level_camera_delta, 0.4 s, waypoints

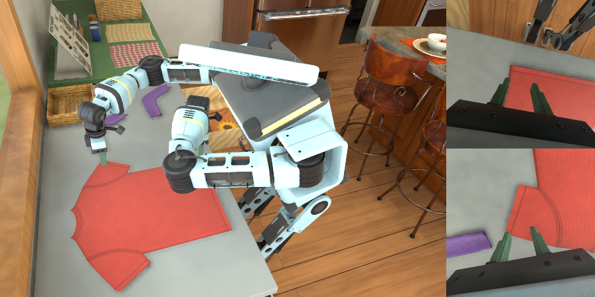R -406 889 944, 1 100 1, 33 1 -95, 40. L -48 864 978, 1 100 0, 32 -1 -95, 43. Base. Camera 1741, 4 65 76, 100 -5 0

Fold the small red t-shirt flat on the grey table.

R496520501499499501500 L499539505500500500500 B500500500
